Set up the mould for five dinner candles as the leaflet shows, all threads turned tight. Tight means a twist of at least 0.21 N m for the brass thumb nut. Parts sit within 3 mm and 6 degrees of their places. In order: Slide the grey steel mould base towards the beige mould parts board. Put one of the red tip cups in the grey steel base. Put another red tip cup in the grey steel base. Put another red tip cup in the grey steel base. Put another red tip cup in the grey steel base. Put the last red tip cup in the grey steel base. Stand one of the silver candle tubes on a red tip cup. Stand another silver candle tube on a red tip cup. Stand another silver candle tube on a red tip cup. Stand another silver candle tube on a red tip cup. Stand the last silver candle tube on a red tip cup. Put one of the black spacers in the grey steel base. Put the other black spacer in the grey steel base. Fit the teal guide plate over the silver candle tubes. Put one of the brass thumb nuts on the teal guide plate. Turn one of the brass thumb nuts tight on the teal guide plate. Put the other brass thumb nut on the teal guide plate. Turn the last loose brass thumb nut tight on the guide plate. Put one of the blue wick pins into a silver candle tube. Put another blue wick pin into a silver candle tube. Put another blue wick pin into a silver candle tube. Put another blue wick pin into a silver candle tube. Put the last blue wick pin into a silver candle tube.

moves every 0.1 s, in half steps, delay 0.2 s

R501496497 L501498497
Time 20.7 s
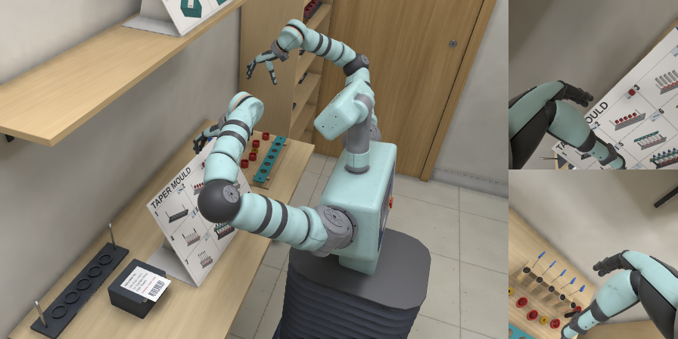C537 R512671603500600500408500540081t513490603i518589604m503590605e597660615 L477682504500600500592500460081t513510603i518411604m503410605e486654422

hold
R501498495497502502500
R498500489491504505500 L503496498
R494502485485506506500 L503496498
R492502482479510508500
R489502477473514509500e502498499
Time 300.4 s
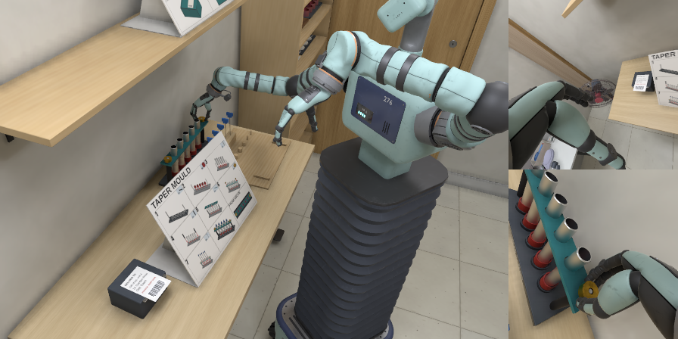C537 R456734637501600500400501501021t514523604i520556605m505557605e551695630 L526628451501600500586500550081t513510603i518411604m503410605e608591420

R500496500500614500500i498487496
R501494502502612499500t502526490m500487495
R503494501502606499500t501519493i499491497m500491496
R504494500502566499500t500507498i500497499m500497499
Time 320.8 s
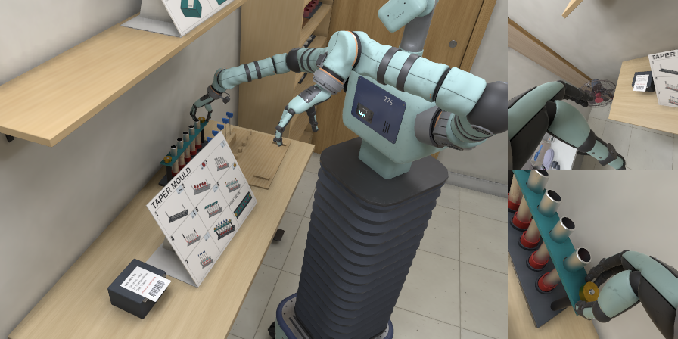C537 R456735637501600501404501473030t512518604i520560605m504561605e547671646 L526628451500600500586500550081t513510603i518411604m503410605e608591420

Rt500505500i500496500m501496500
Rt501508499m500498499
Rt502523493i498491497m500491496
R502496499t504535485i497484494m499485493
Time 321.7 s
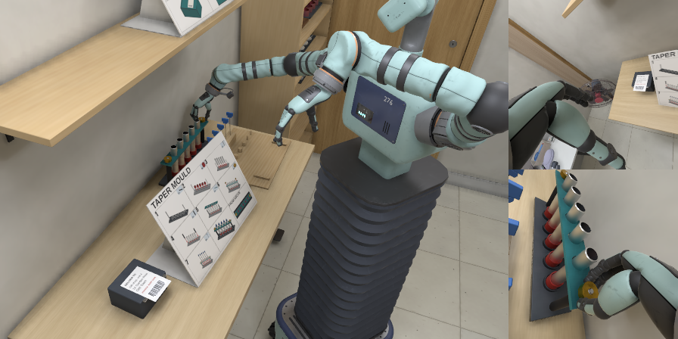C537 R456735637500600500411500455020t512523604i521555605m504556604e546674644 L526628451500600500586500550081t513510603i518411604m503410605e608591420

R499496498500532500500t505534483m500484493
R499496498500538500500t506533484i497484494m499485493
R499494498500538500500
R500494500500536500500t506532485i497486495m500486494
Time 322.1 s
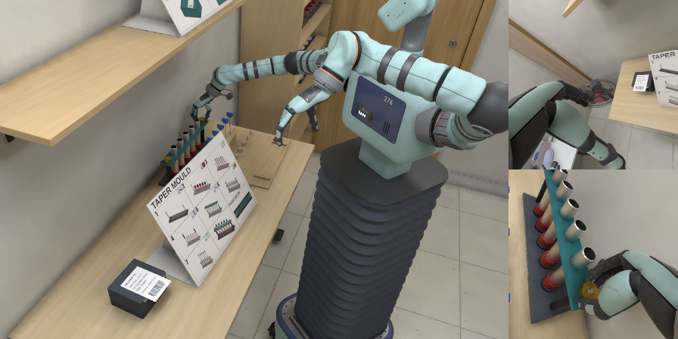C537 R456735637500600500404500471020t511523604i521554604m505556604e547671646 L526628451500600500586500550081t513510603i518411604m503410605e608591420

R499496498500536500500
R499496498500536500500
R500496500500538500500t507532486
R500496500500538500500t508531486
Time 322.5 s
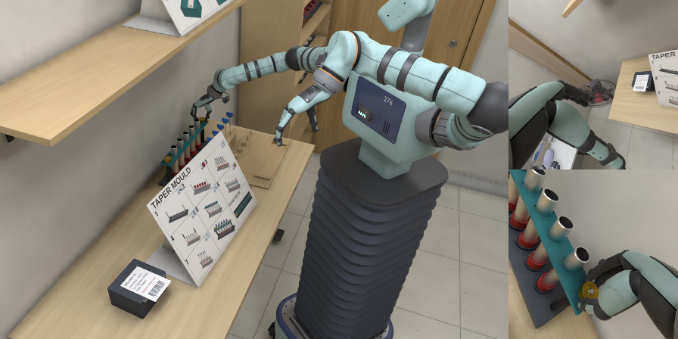C537 R455735637501600500400501499020t510522604i521554604m506556604e548669647 L526628451500600500586500550081t513510603i518411604m503410605e608591420

R500494500501532502500
hold
hold
R500496500500502500500
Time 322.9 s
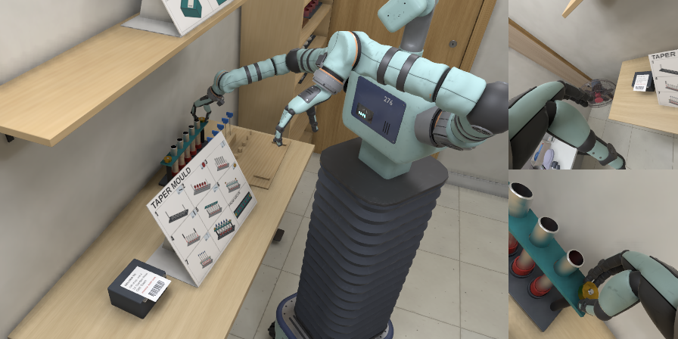C537 R455735637500600499403500523020t510522604i521554604m506556604e548671646 L526628450501600500586500550081t513510603i518411604m503410605e607591420

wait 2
Rt506520494i498492498m499491497
Rt501503500i500499500m500498500
Rt500499500i500501500m500501500
Rt500499500i500502500m500502500
Rt501499500i500502500m500502500
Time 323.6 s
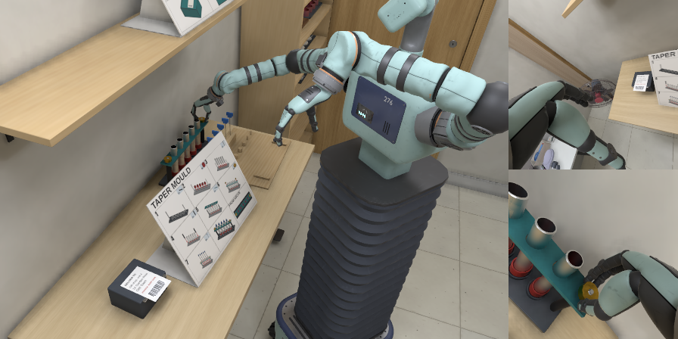C537 R455735637500600499403500523023t510520604i521555605m506557605e548671646 L526628451501600500586500550081t513510603i518411604m503410605e607591420

Rt501499500i500503500m500503500
R503496498t502496499i500505500m500504500
Rt503497499m500502500
Rt502498500i499503500
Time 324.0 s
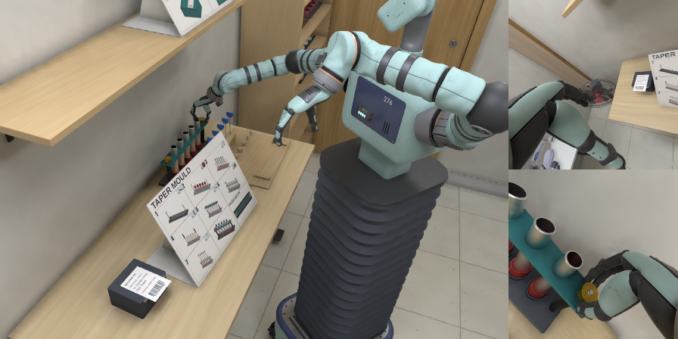C537 R455735637500600499403500524028t510518604i521557605m506560605e548671646 L526628451501600500586500550081t513510603i518411604m503410605e608591420

Rt501500501m499500501
R504496500500486500500
R504496500500450500500
R503498501502422499500t501501500
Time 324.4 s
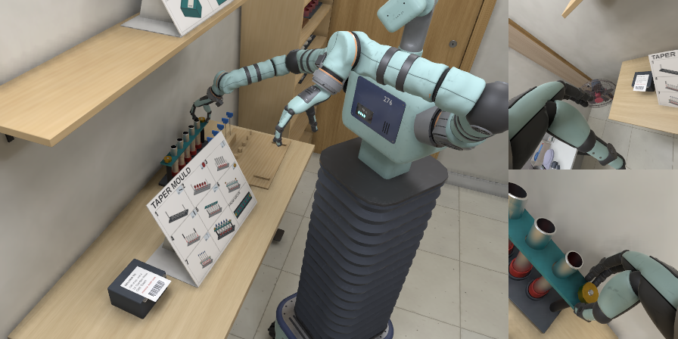C537 R455735636500600499402500522033t512516604i520561605m506561605e548671646 L526628450501600500586499550081t513510603i518411604m503410605e608591420

R502496503502414499500m500501500
R501496502498424501500t501505500i500497500m500497500
R501496497498456504500t500505500m500495500
Rt500505500i500496500
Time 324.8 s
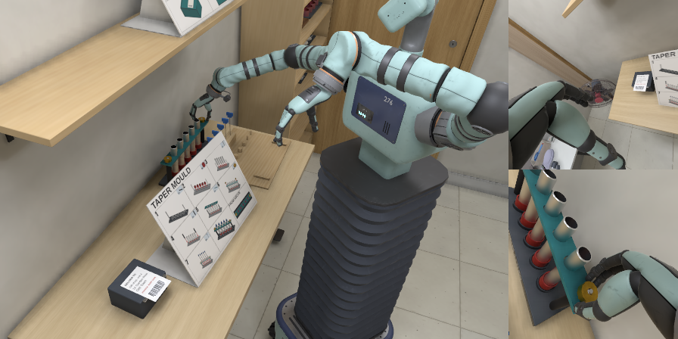C537 R455735637501600501406501467032t513517604i520561605m505561605e545670645 L526628451500600500586500550081t513510603i518411604m503410605e607591420

Rt499500500i500497501m500495500
Rt500499500i500497501m500496500
Ri500496500m501500500
Rt501513497i499496498m500495498
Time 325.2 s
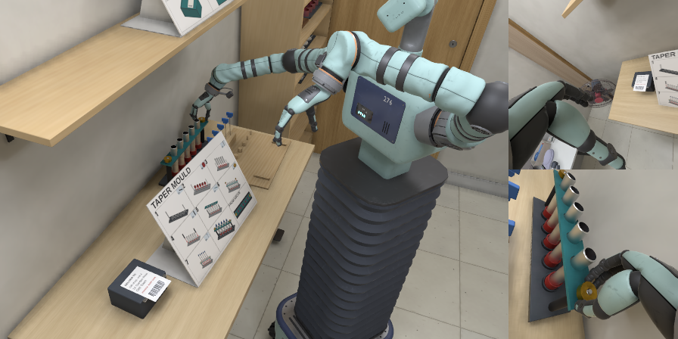C537 R455735637500600500410500456025t512519605i520557605m505556606e545671645 L526628450501600500586500550081t513510603i518411604m503410605e608591420

Rt503528491i498489496m500488495
Rt504536485i498485494m499484492
Rt503529489i498487496m499487494
R501496497500504500500m499486494
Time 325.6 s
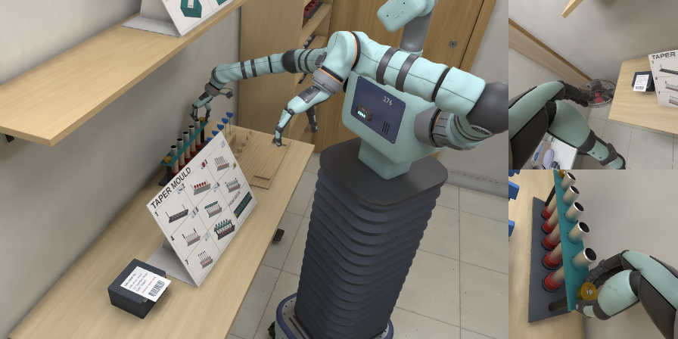C537 R455735637500600500410500456021t512521604i520555605m506555605e545671645 L526628451501600500586499550081t513510603i518411604m503410605e608591420

R501496497500518500500
R502496499500532500500t504531487i498486495m500485493
R500496500500536500500t506533485i498484494m500483492
R500496500500536500500t507535484m499482492
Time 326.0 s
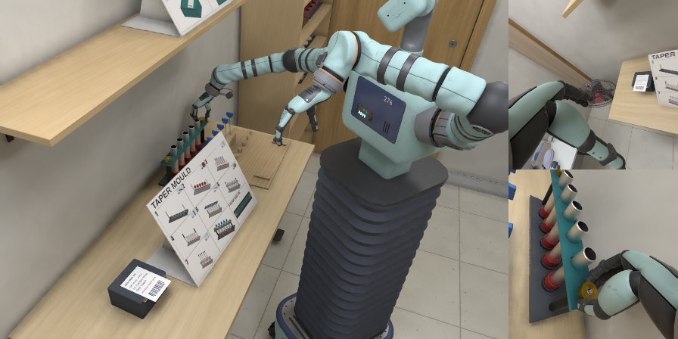C537 R455735637500600500407500464021t511522604i520555605m505555605e546668646 L526628451500600500586500550081t513510603i518411604m503410605e608591420

R502496499500536500500t508533485m498483492
R502496499500536500500t510532487i498487496m497484493
R502496499500536500500t511529489i498488496m499485493
R502496499500538500500t512527490i498490496m499486494
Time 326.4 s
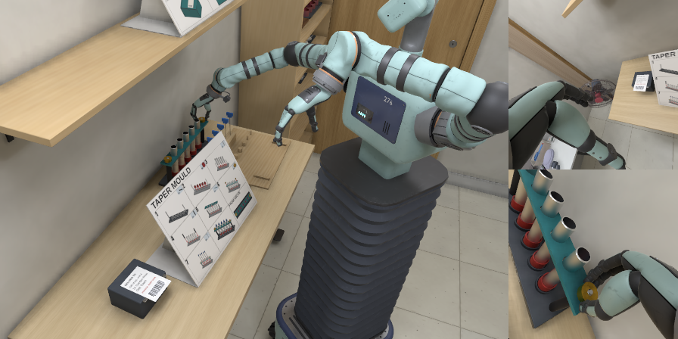C537 R455735637500600500400500491020t506522604i520554605m506555605e546663648 L526628451501600500586500550081t513510603i518411604m503410605e608591420

R502496496500538500500t513524492i497490497m500488495
R501494495500532500500t513522493i497491497m500490496
R501494495500520500500t514521493
Rt515521493
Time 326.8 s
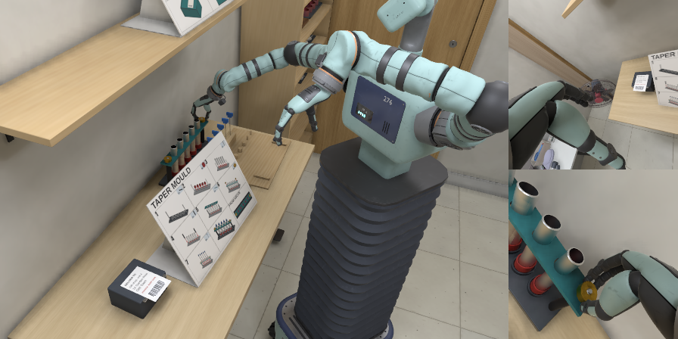C537 R455735637500600500402500518019t506522604i521554605m505554605e546665648 L526628451501600500586500550081t513510603i518411604m503410605e608591420

hold
R501496497t509524492i498489497m499488495
Rt505517495i499493498m499492497
Rt500504499i500498499m500498499
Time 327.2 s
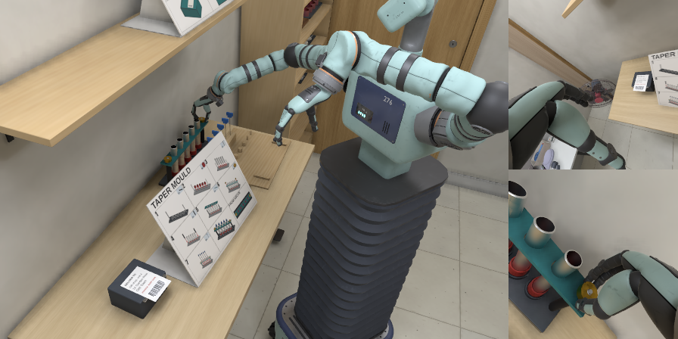C537 R455735637500600500403500523021t513521604i520555605m504555605e546666647 L526628451500600500586500550081t513510603i518411604m503410605e608591420

Rt499499500i500501500m501501500
Rt500499500i500502500m501502500
Rt501499500i500503500m500502500
Rt501498500i500503500m500502500
Rt501496500i500505500m500505500
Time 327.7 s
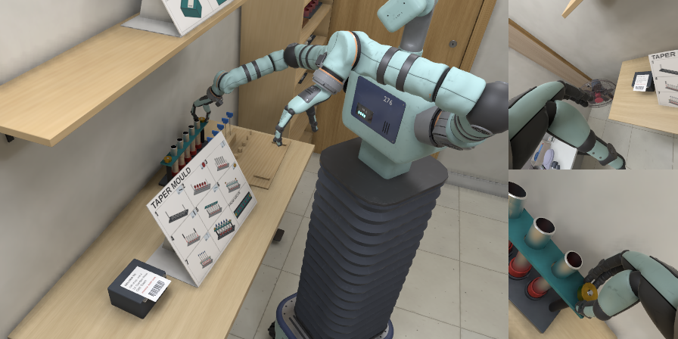C537 R455735637500600500403500524026t512518605i520556605m505557605e546666647 L526628451501600500586500550081t513510603i518411604m503410605e608591420

Rt501497500
Rt500499500m500503500
Rt500501500
R504496500500488500500
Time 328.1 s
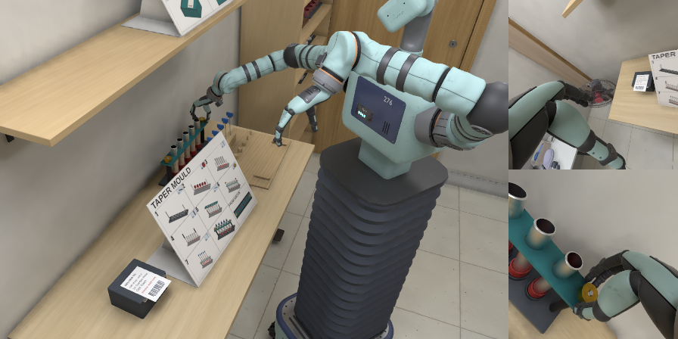C537 R455735637500600500403500524033t513515605i520561605m505562605e546666647 L526628450501600500586499550081t513510603i518411604m503410605e608591420

R504498500500456500500e499482505
R504498500499430498500
R504496502500424500500
R501496502501424502500t500502500
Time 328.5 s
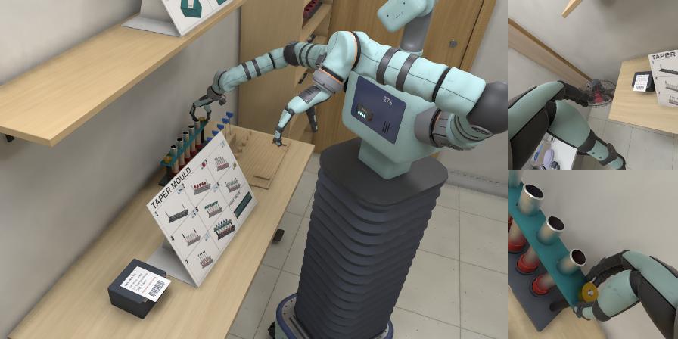C537 R455735637501600500400501494033t513516605i520562605m505563606e545662648 L526628450500600500586500550081t513510603i518411604m503410605e608591420

R501496497499444503500t500506500i500496501
R502496496498476501500
R505496497500494500500t500501500i500495500
Rt500503499i500495499m500499499
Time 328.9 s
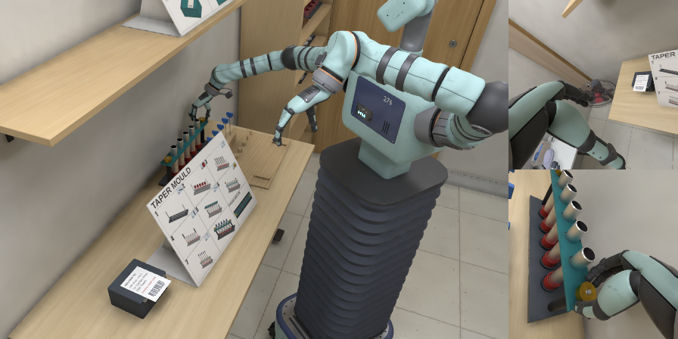C537 R455735637500600500410500456030t513518605i520559606m505562606e544668646 L525628451501600500586500550081t513510603i518411604m503410605e608591420

Rt501518495i499491497m500491497
Rt503532487i498485495m500485494
Rt504535484i497484494m500484494
Rt505537482i497482493m499487495
